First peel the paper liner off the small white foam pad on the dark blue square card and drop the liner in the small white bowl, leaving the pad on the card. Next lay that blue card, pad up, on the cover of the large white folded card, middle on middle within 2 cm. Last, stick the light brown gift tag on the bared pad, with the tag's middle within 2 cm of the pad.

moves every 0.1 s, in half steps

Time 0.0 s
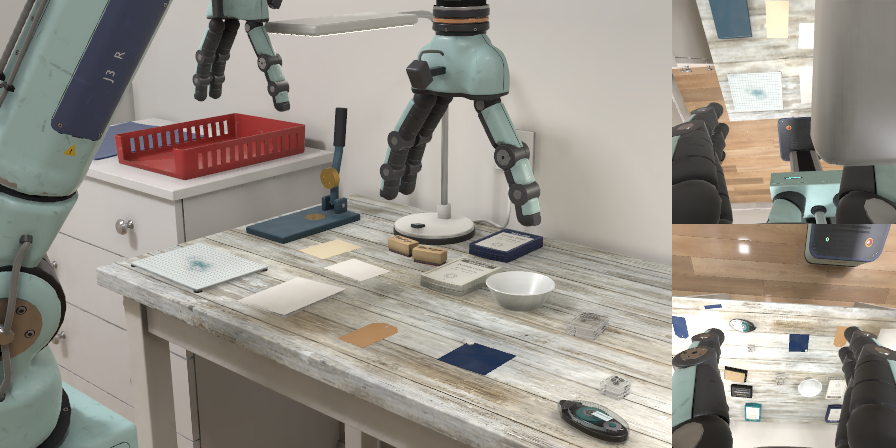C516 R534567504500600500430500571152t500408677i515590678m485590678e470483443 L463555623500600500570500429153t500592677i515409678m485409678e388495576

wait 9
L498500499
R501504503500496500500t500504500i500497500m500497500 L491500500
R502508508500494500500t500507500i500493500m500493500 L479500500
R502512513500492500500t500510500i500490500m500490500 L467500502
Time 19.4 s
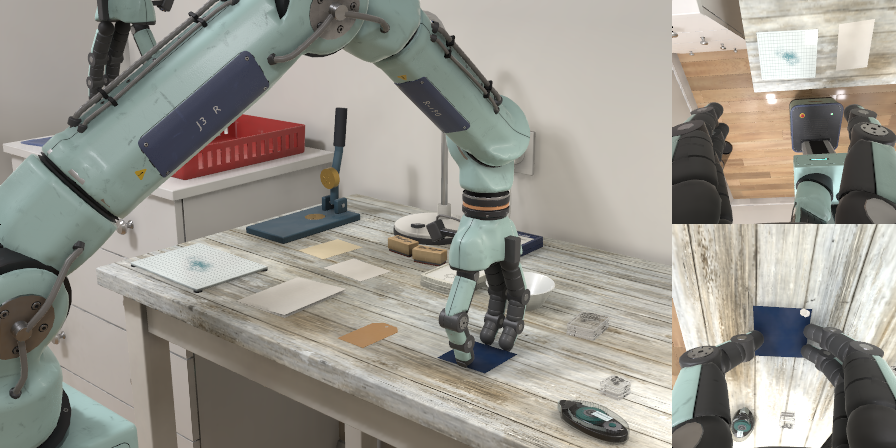C516 R547626538499600500568500573051t500461677i515535678m485535678e493511484 L419555625500600500570500429153t500592677i515409678m485409678e349479570

R505472507
R506466510
R510460515
R516458520501500498500
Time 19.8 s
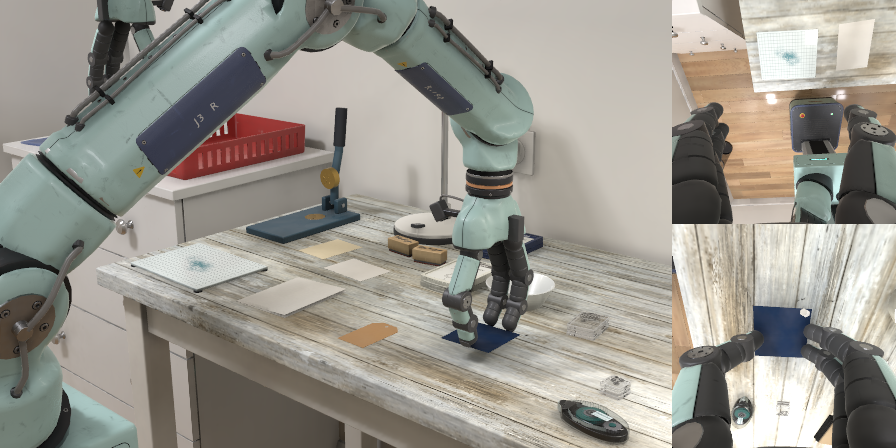C516 R548619540500600501568500573051t500461677i515535678m485535678e492510484 L419555625500600500570500429153t500592677i515409678m485409678e349479570

R524462532504498497500
R530470544504498497500
R535484552505498496500
R537496553506498497500
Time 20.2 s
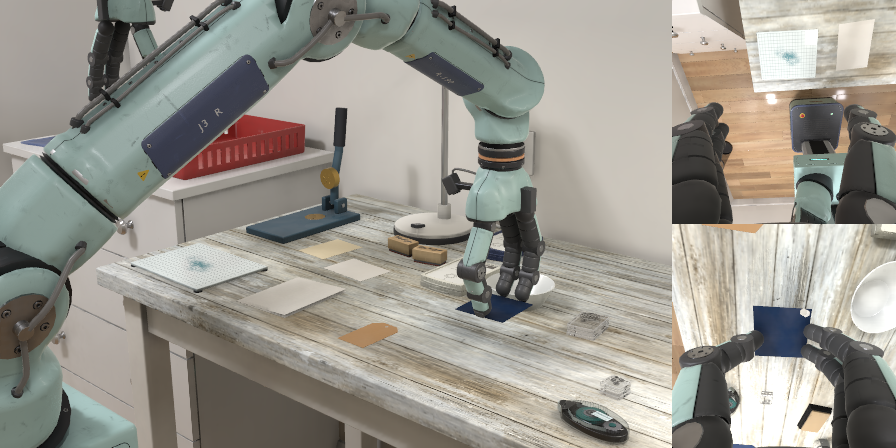C516 R554613549502600503567497574051t500461677i515535678m485535678e493513489 L419555625500600500570500429153t500592677i515409678m485409678e349479570

R539500554507498495500
R540502552507498495500
R536504550507496495500
R534504546507496495500
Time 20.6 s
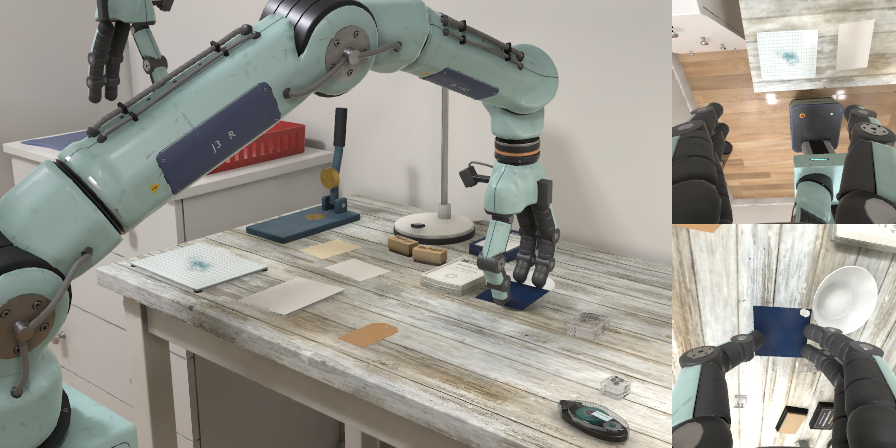C516 R562613560504600508565491575051t500461677i515535678m485535678e496524496 L419555625500600500570500429153t500592677i515409678m485409678e349479570

R530504540506498494500
R526502535506498494500
R521502528506498497500
R518502521506498497500
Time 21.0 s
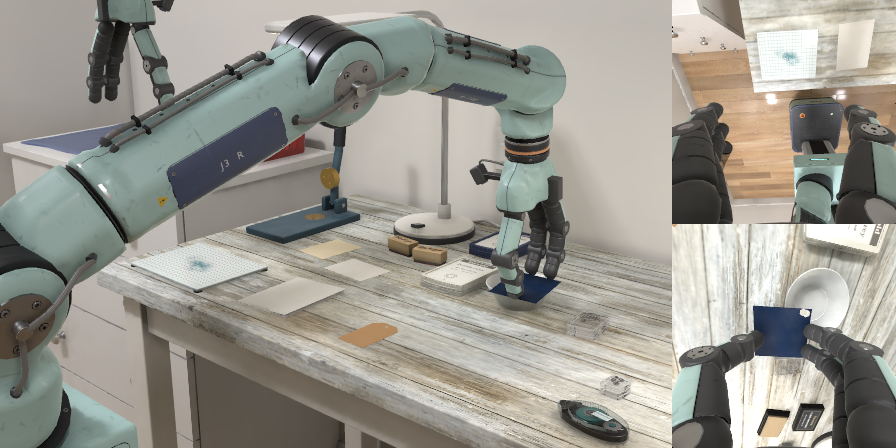C516 R568614568507599512564486576051t500461677i515535678m485535678e498532501 L419555625500600500570500429153t500592677i515409678m485409678e349479570

R514502517
R508500514
R505500507501500498500
hold
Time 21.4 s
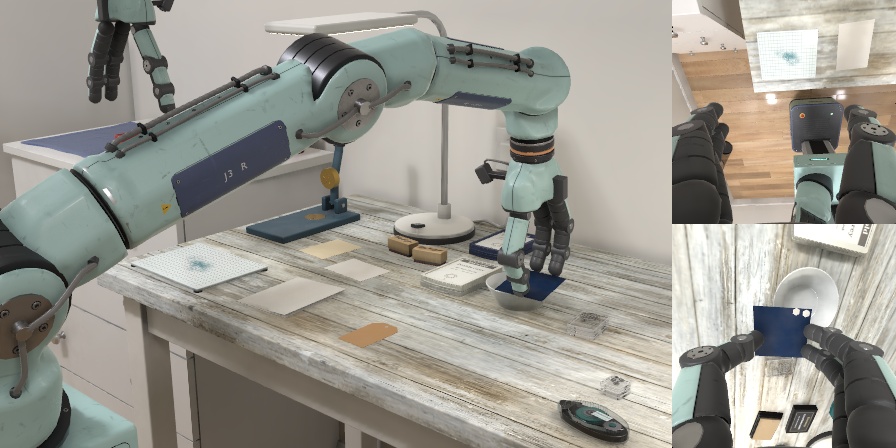C516 R570614571508599514563484576051t500461677i515535678m485535678e498536503 L419555625500600500570500429153t500592677i515409678m485409678e349479570

hold
hold
hold
hold
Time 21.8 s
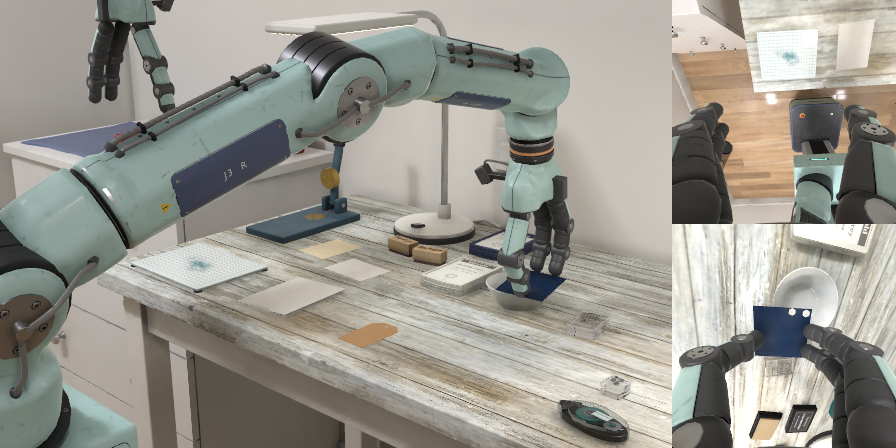C516 R570614571508599514563484576051t500461677i515535678m485535678e498536502 L419555625500600500570500429153t500592677i515409678m485409678e349479570

hold
hold
hold
hold
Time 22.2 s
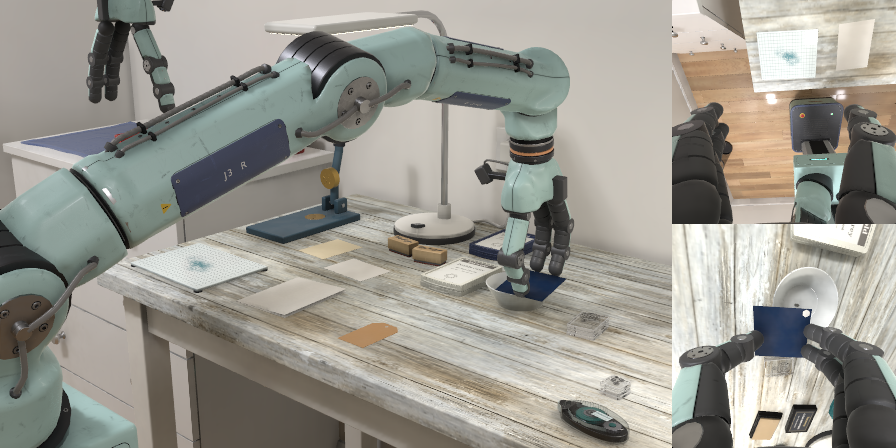C516 R570614571508599514563484576051t500461677i515535678m485535678e498536502 L419555625500600500570500429153t500592677i515409678m485409678e349479570

hold
hold
hold
hold
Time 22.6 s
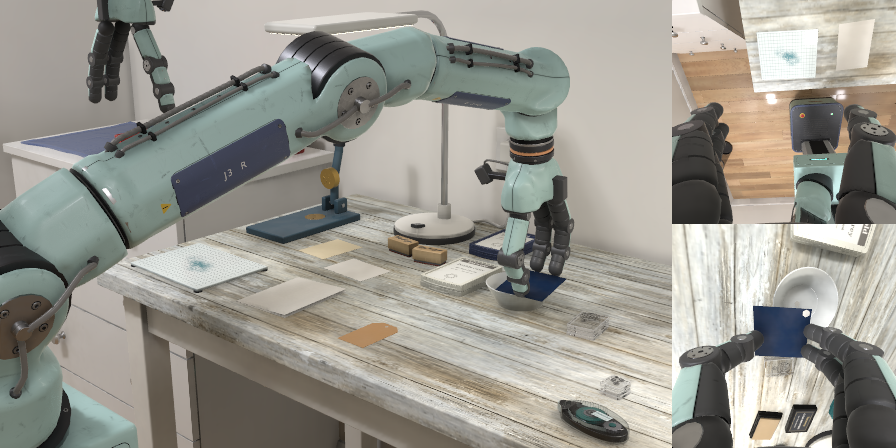C516 R570614571508599514563484576051t500461677i515535678m485535678e498536502 L419555625500600500570500429153t500592677i515409678m485409678e349479570

hold
hold
hold
R490500501500490500500
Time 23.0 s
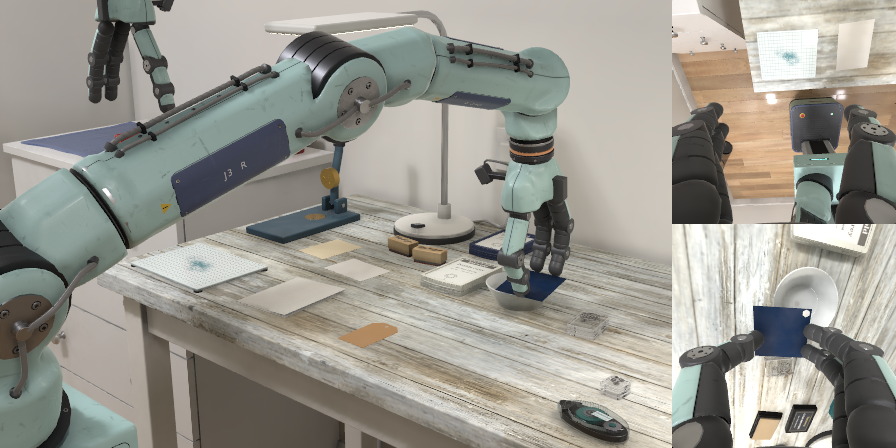C516 R570614571508599514563484576051t500461677i515535678m485535678e498536502 L419555625500600500570500429153t500592677i515409678m485409678e349479570

R481500501498478499500
R469498501496466500500
R462496502496460500500
R450498504496460500500
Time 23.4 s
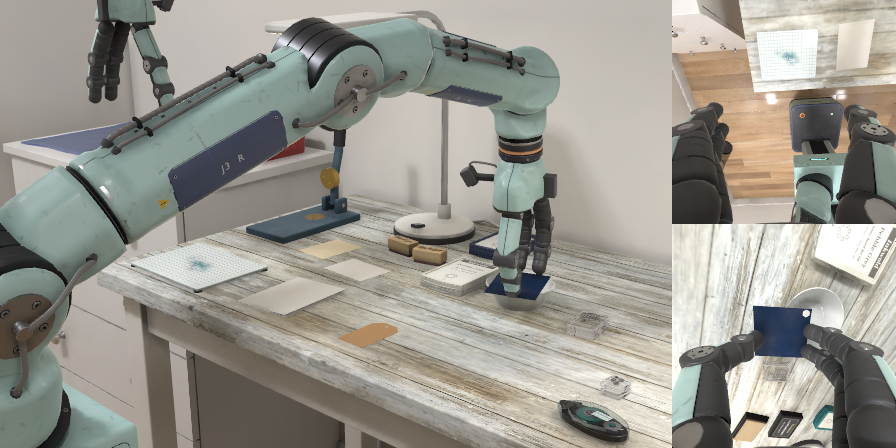C516 R564614571506599513545486588051t500461677i515535678m485535678e497531501 L419555625500600500570500429153t500592677i515409678m485409678e349479570

R441498503496460500500
R429500504494458499500
R421500506494458499500
R413502513496458500500
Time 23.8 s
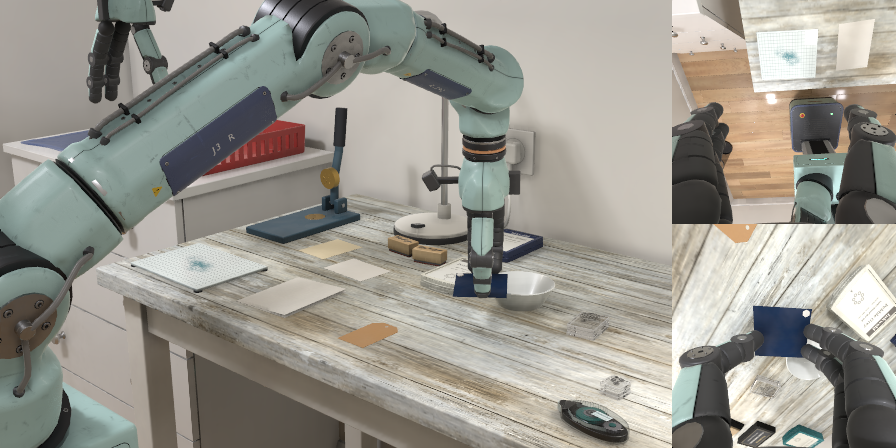C516 R550614572503599511516489598051t500461677i515535678m485535678e493522498 L419555625500600500570500429153t500592677i515409678m485409678e349479570

R407504519496458500500
R406510525496460500500
R407512531496460500500
R410514534496458500500
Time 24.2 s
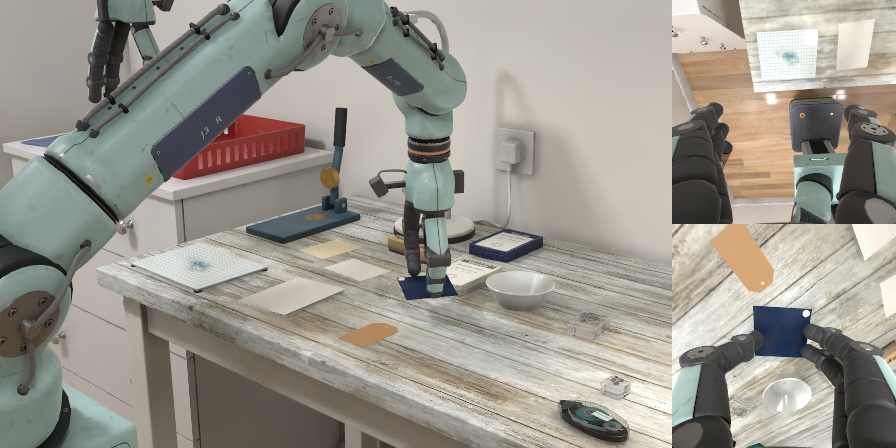C516 R530616577501600509485492599051t500461677i515535678m485535678e488515499 L419555625500600500570500429153t500592677i515409678m485409678e349479570

R411514535496458500500
R411514535494460499500
R409514536496460500500
R409514536496458500500
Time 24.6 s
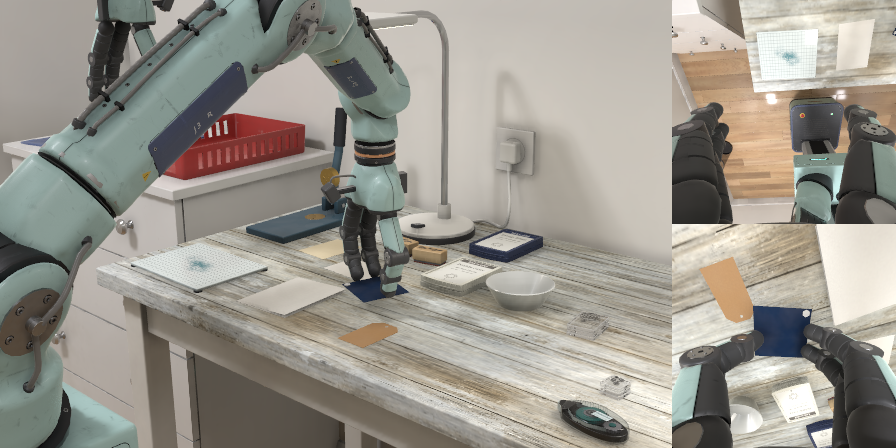C516 R511619585500600505456495590051t500461677i515535678m485535678e482514505 L419555625500600500570500429153t500592677i515409678m485409678e349479570

R410516534496458500500
R416514535496460500500e480512532
R420514536496464500500
R434510536496472500500
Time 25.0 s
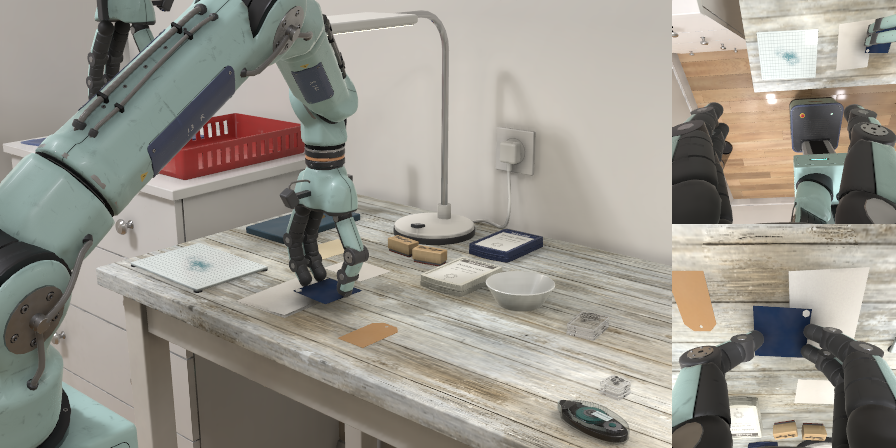C516 R493622592499600501432498573051t500461677i515535678m485535678e477516512 L419555625500600500570500429153t500592677i515409678m485409678e349479570

R440508537497482501500
R454510534
R464514528
R477514521
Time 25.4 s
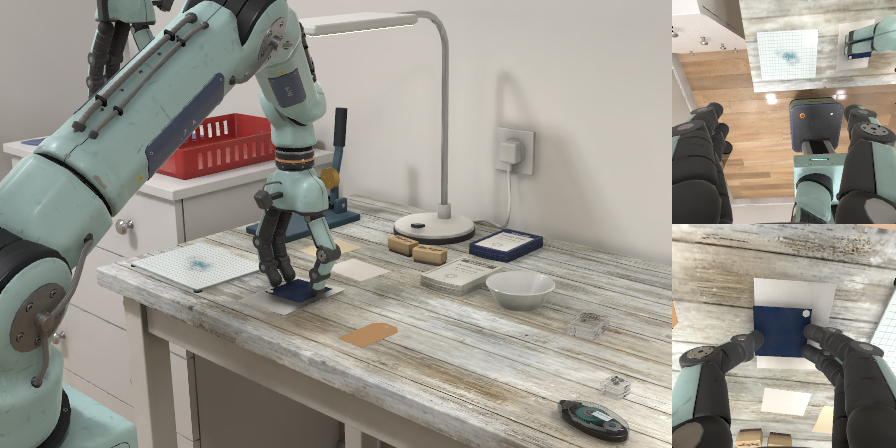C516 R483625599499600500426499567051t500461677i515535678m485535678e472520519 L419555625500600500570500429153t500592677i515409678m485409678e349479570

R483516514
R493514505
R497508501
R500504500
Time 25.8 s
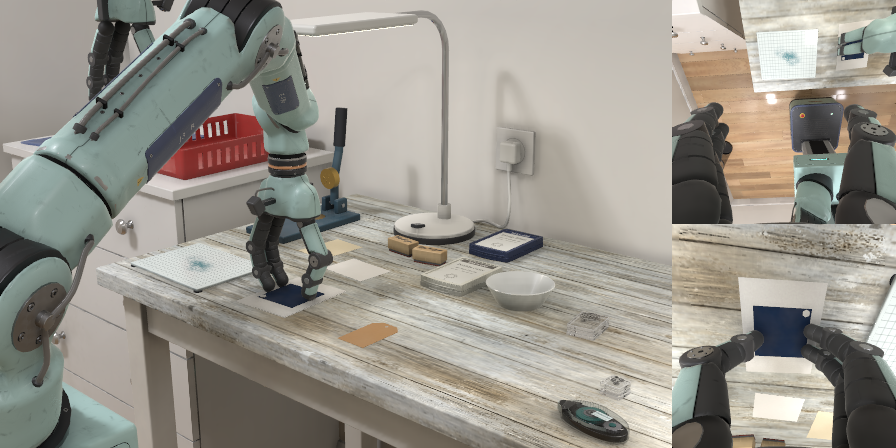C516 R480627601499600500426499568051t500461677i515535678m485535678e471521521 L419555625500600500570500429153t500592677i515409678m485409678e349479570

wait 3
Rt500500499i500501500m500501500
Rt500498500i500504500m500504500
Rt500496500i500505500m500505500
Ri500505500m500505500
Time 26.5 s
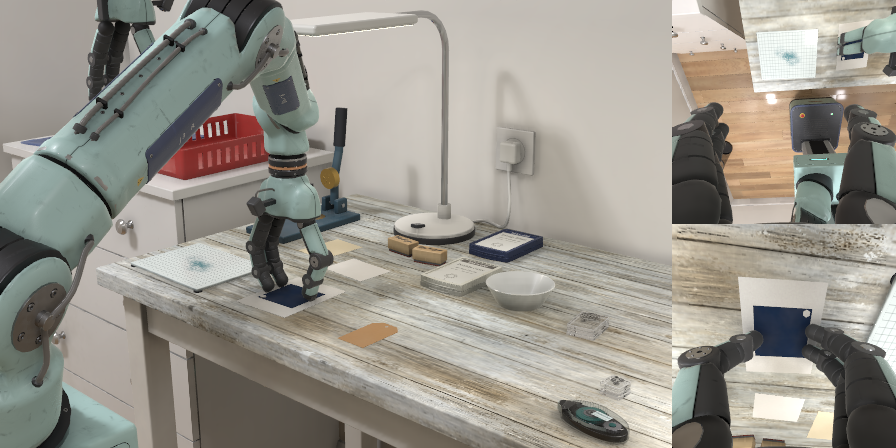C516 R480628601499600500426499568055t500460677i515538678m485538678e471521521 L419555625500600500570500429153t500592677i515409678m485409678e349479570

Rm500505500
hold
Rt500499500
Rt500497500i500502500m500502500
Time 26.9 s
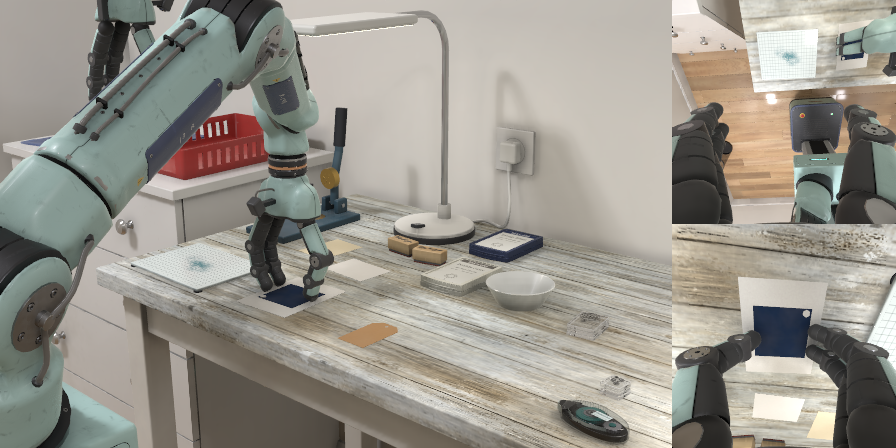C516 R480628601499600500426499568061t500458677i515541678m485542678e471522521 L419555625500600500570500429153t500592677i515409678m485409678e349479570

R500496500t500493500i500505500m500504500
R500492500i500505500m500505500
R500486500t500497500i500504500
R500482500
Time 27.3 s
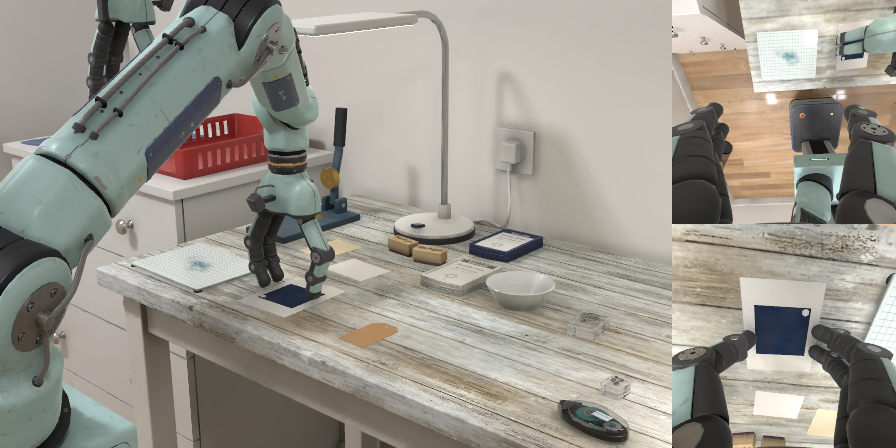C516 R480626601499600500426499568071t500452677i515546678m485546678e471521520 L419555625500600500570500429153t500592677i515409678m485409678e349479570

R500480500
R500482500
R500488500
hold
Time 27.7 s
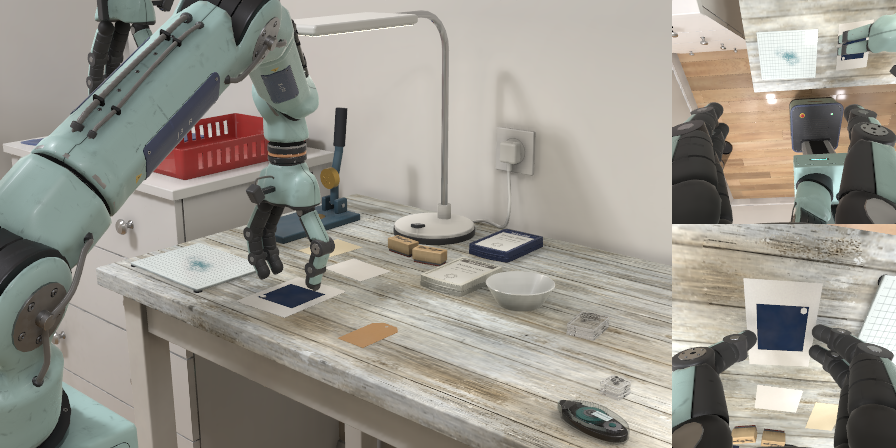C516 R480623601499600500426499568072t500452677i515546678m485547678e470519519 L419555625500600500570500429153t500592677i515409678m485409678e349479570

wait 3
Rt500498501i500503501m500502501
Rt500487504i500513503m500513503
Rt500471504i500526503m500525503
Rt500466500i500537499m500537499
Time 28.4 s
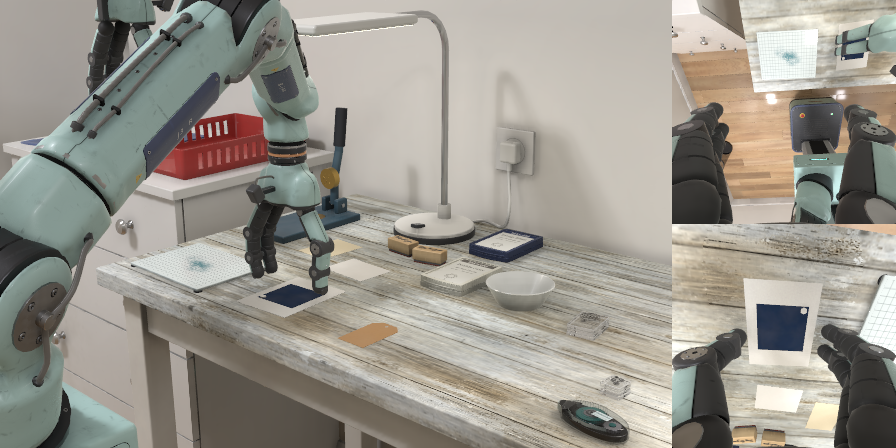C516 R480623601499600500426499568112t500430681i515566682m485565682e470519519 L419555625500600500570500429153t500592677i515409678m485409678e349479570

Rt500471496i500526498m500526498
Ri500518496m500518496
Ri500508498m500508498
Rt500497499
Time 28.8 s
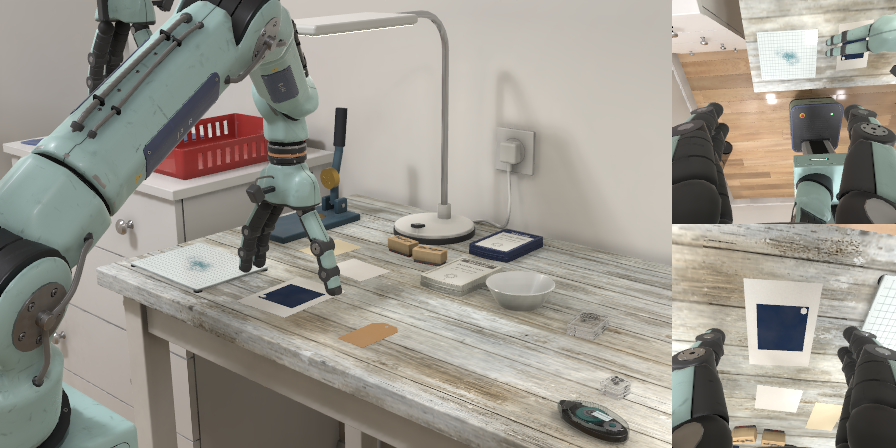C516 R480623601499600500426499568152t500409677i515590678m485590678e470519519 L419555625500600500570500429153t500592677i515409678m485409678e349479570

hold
R501500498t500504500i500496500m500496500
R503500495t500508500i500492500m500492500
R507500492t500510500i500490500m500490500
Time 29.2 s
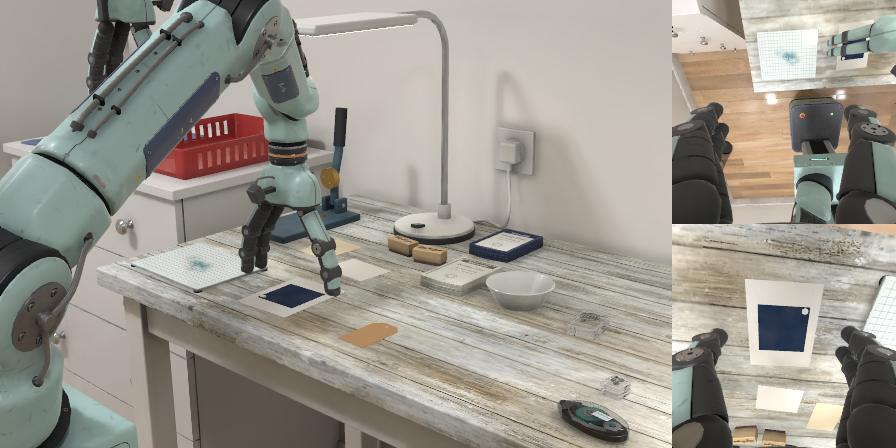C516 R481623600499600500426499568147t500414677i515584678m485584678e471519519 L419555625500600500570500429153t500592677i515409678m485409678e349479570

R509498489t500510500i500490500m500490500
R511500485t500509500i500490500m500490500
R513500482t500507500i500490500m500490500
R513500480t500506500i500489500m500489500
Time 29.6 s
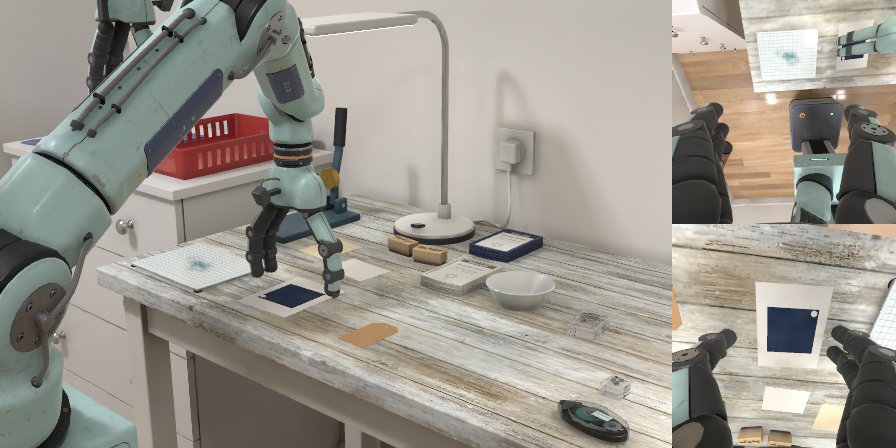C516 R483623597499600500426499568123t500425677i515571678m485571678e472518517 L419555625500600500570500429153t500592677i515409678m485409678e349479570

R517500478t500506500i500489500m500489500
R519500474500502500500t500507500i500489500m500489500
R521500471t500507500i500489500m500489500
R523498467t500508500i500489500m500489500
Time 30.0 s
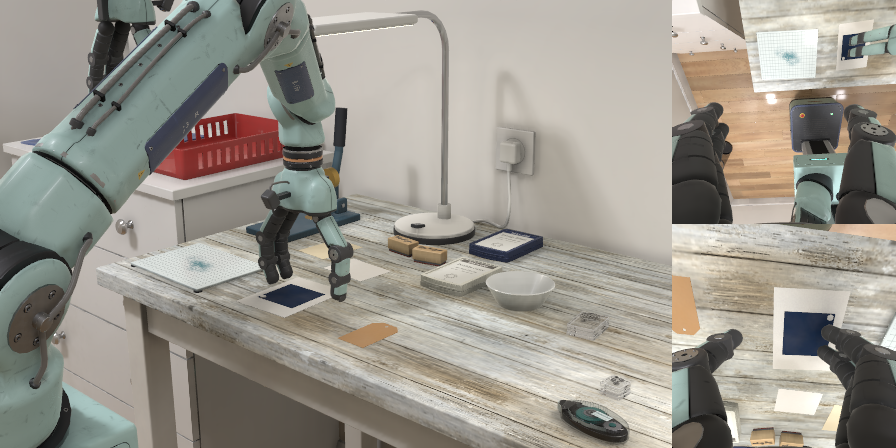C516 R487623592499600500427499568101t500434677i515557678m485557678e475515513 L419555625500600500570500429153t500592677i515409678m485409678e349479570

R525500464t500508500i500489500m500489500
R528500463t500509499i500489496m500489496
R530500459500502500500t500509499i500489491m500489491
R530498459t500509500i500491490m500491490
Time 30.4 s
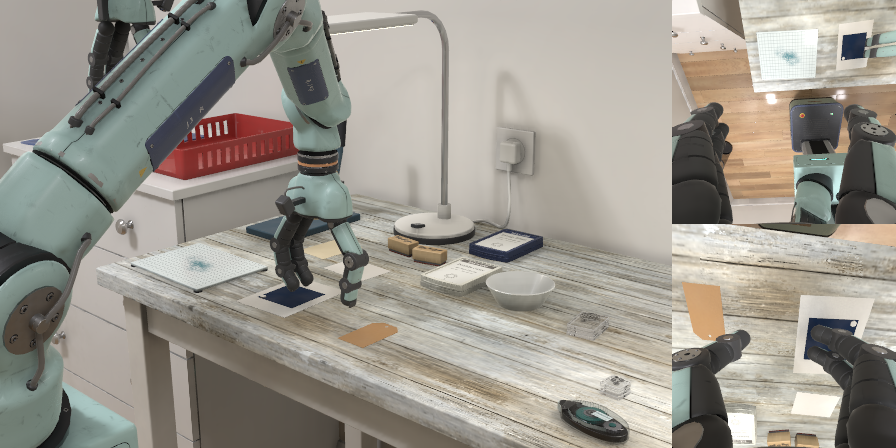C516 R493623583499600501427499569074t500445676i515542672m485542672e478512507 L419555625500600500570500429153t500592677i515409678m485409678e349479570

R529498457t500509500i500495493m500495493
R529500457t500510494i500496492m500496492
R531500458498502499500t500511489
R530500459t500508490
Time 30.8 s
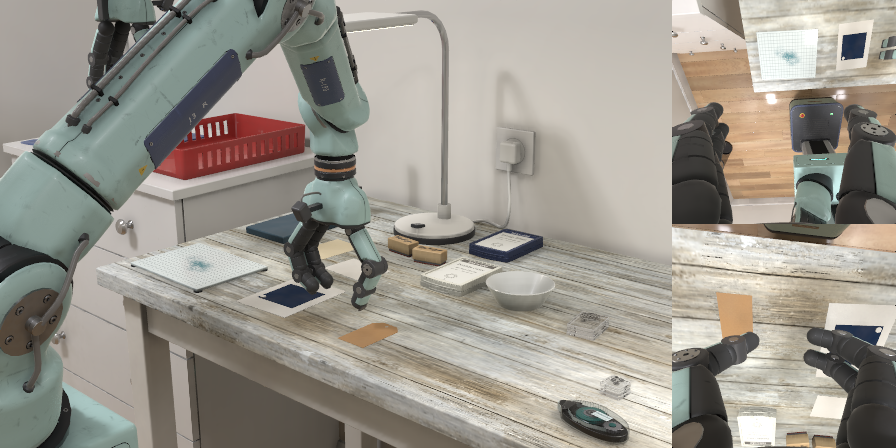C516 R500622574499600500428499569055t500458669i515536663m485536663e481509500 L419555625500600500570500429153t500592677i515409678m485409678e349479570

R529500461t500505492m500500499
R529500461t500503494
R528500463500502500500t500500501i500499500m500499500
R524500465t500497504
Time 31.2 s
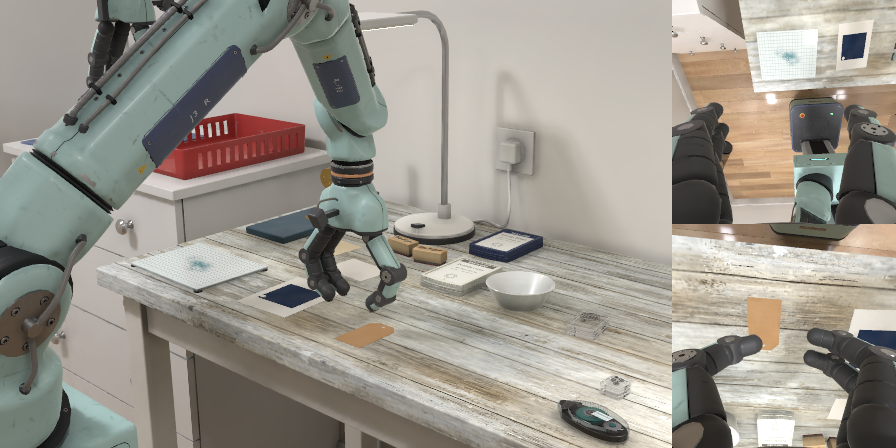C516 R505623566499600500429499570052t500461664i515536662m485536662e484507494 L419555625500600500570500429153t500592677i515409678m485409678e349479570

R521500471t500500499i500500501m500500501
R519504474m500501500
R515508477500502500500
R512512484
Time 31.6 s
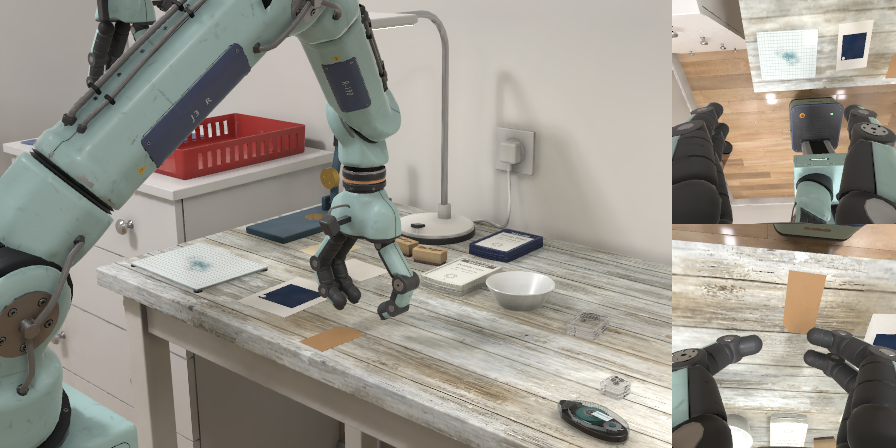C516 R509624561499600501429499571052t500462662i515537663m485537663e485506490 L419555625500600500570500429153t500592677i515409678m485409678e349479570

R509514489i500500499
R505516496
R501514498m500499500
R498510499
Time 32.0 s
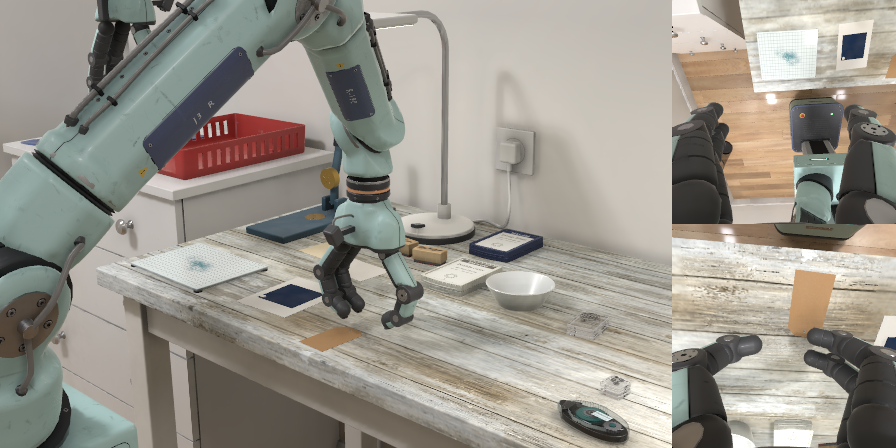C516 R510627560499600500429499571052t500462662i515536662m485537663e487507490 L419555625500600500570500429153t500592677i515409678m485409678e349479570

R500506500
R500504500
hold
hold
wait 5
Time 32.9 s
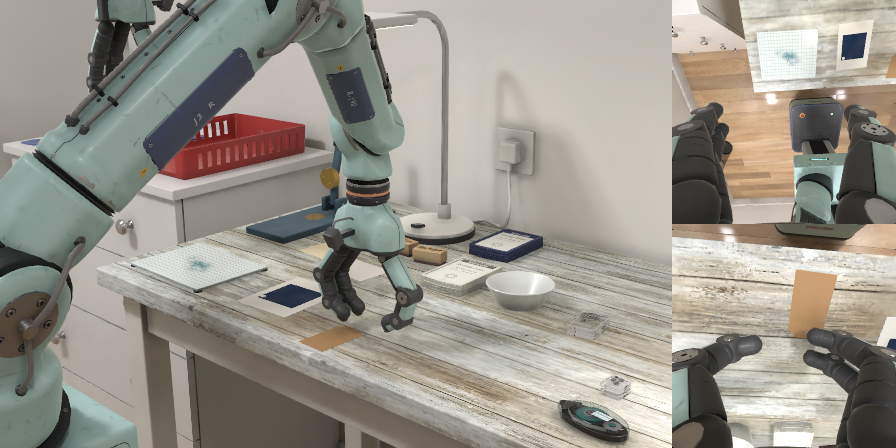C516 R510628560499600500429499571052t500462662i515536662m485536663e487507490 L419555625500600500570500429153t500592677i515409678m485409678e349479570

R494498499500502500500
R488494498
R476490498500502500500
R465486497500504500500
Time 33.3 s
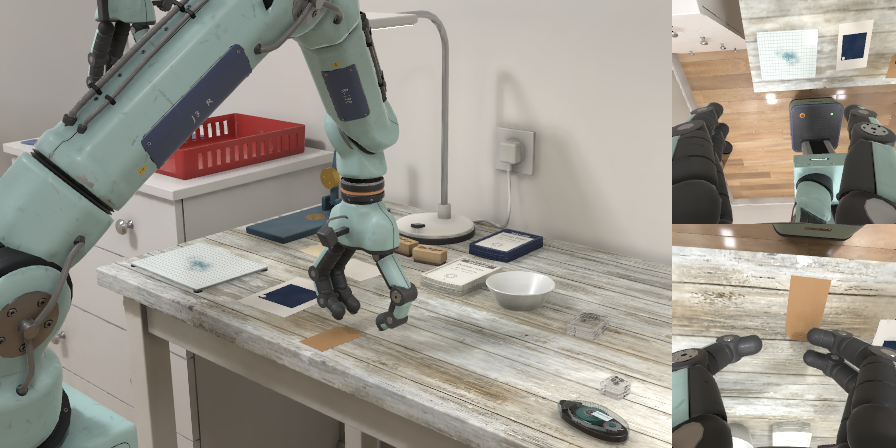C516 R507627560499600501430499572052t500462662i515536662m485536663e486506490 L419555625500600500570500429153t500592677i515409678m485409678e349479570

R454484492
R449488492500504500500
R460502494
R477516496500504500500
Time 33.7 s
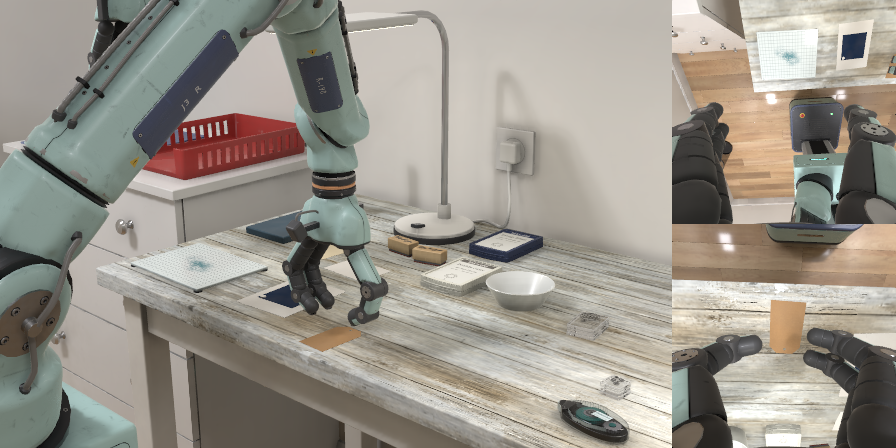C516 R498625558500600501432499573052t500462662i515536662m485536663e482501489 L419555625500600500570500429153t500592677i515409678m485409678e349479570

R489520499
R497512501
hold
hold
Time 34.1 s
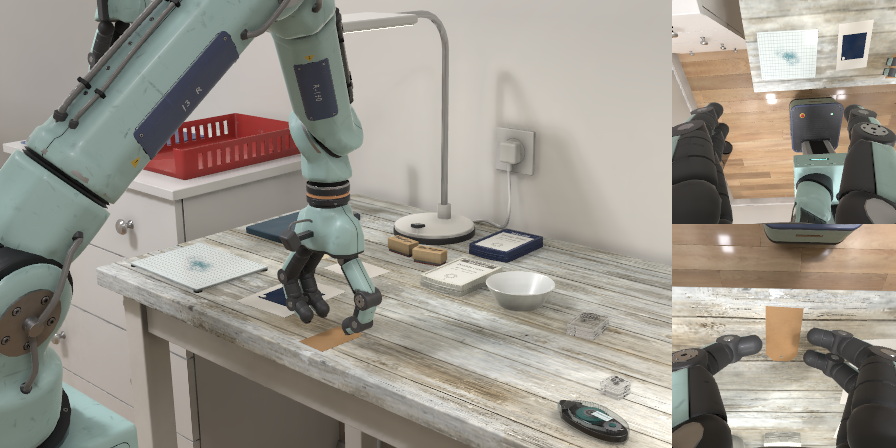C516 R497627558500600501433499574052t500462662i515536662m485536663e482502490 L419555625500600500570500429153t500592677i515409678m485409678e349479570

R501500498
hold
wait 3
R500506500t500501499i500499499m500499499
R500512500
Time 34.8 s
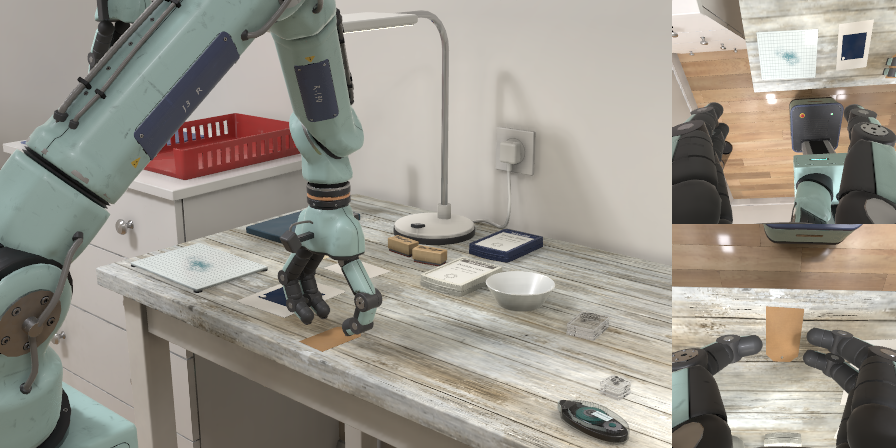C516 R497628558500600501433499574051t500462661i515536662m485536662e482502490 L419555625500600500570500429153t500592677i515409678m485409678e349479570

R500516500t500501499
R500516500t500501499
R501514498
R501512498
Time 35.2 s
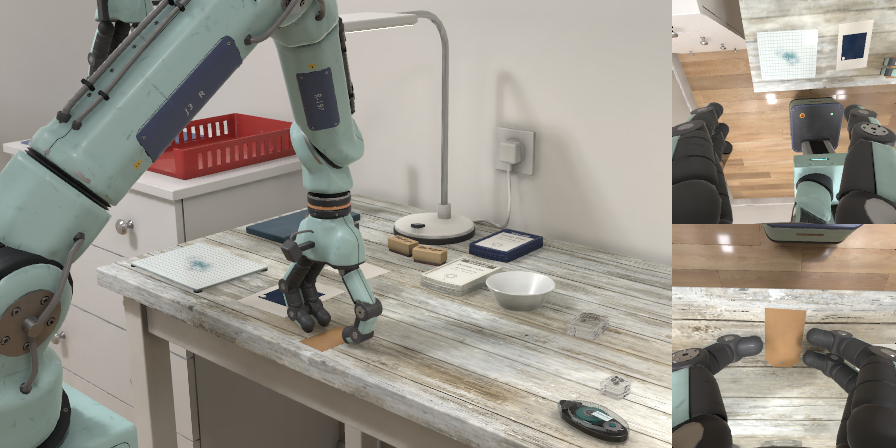C516 R497631558500600501433499574049t500463660i515535661m485535662e483504491 L419555625500600500570500429153t500592677i515409678m485409678e349479570

R500510500
hold
R500504500
Rt500501499i500498499m500499499
Rt500505499i500495499m500496499
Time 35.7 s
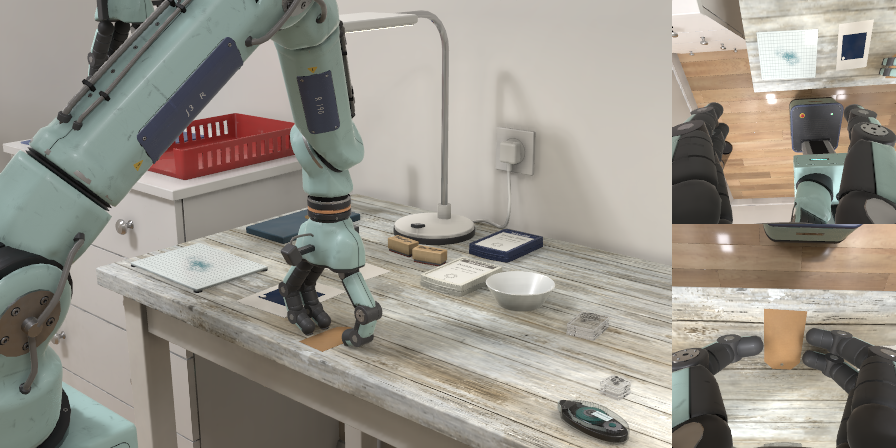C516 R497632558500600501433499574048t500464659i515534661m485534661e483505492 L419555625500600500570500429153t500592677i515409678m485409678e349479570

hold
Ri500495500m500496500
Rt500503500i500495500m500495500
Rt500501500i500499500m500499500
Rt500502499
hold
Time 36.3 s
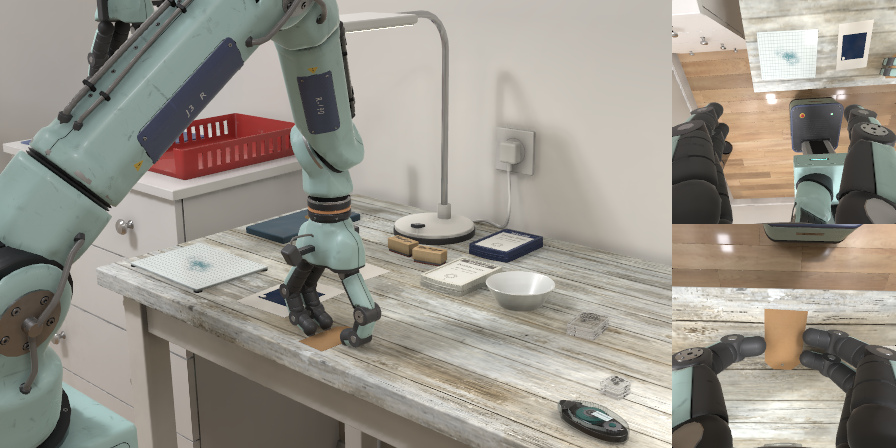C516 R497633558500600501433499574041t500467659i515531660m485531660e483505492 L419555625500600500570500429153t500592677i515409678m485409678e349479570

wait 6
R500500500
R500498500
R500494500
R500488500
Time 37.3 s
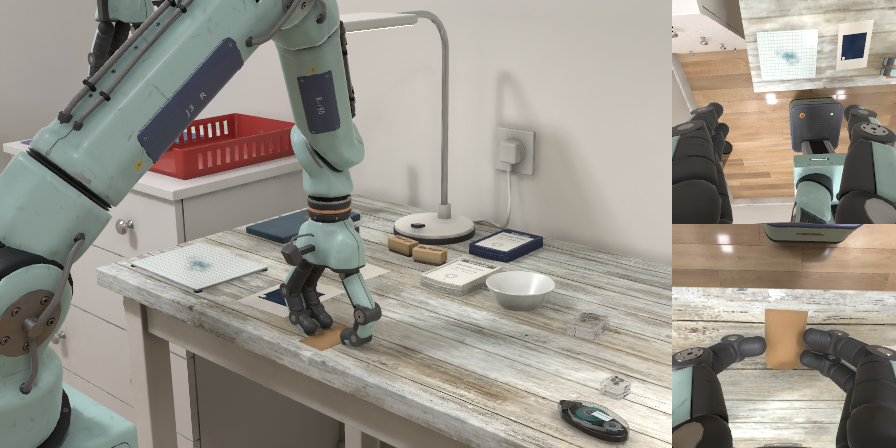C516 R497632558500600501433499574041t500467659i515531660m485531661e483504492 L419555625500600500570500429153t500592677i515409678m485409678e349479570

R498480503
R493474508
R484474521
R474480534
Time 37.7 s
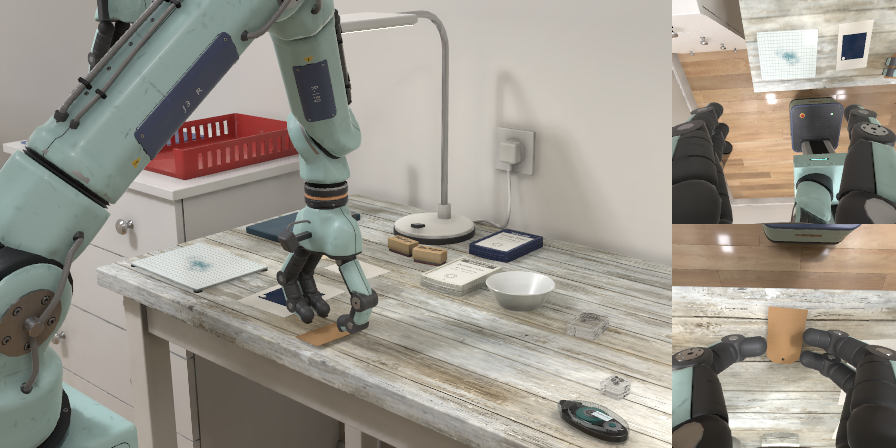C516 R495627560500600501433499574039t500468658i515531660m485531660e481503491 L419555625500600500570500429153t500592677i515409678m485409678e349479570

R465490549499498502500
R458498559499496502500i500498500m500498500
R454500566500496500500t500504501i500495500m500495500
R450500568501496498500i500495500m500495500
